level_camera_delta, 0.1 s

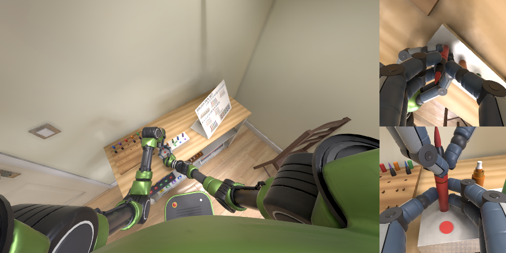R -199 873 372, -53 11 84, 85 0 53, 8, tips 0 -13 145, 12 12 146, -12 12 146. L -200 828 381, -6 99 -11, 32 13 94, 4, tips 0 11 144, 12 -10 146, -12 -11 146. Base. Camera 939, 0 84 54, 100 0 0

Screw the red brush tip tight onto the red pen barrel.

R500501500500500500492t500522489i500479490m500479490 L501500500499536500496t500493497i500506498m500506498 B500500500
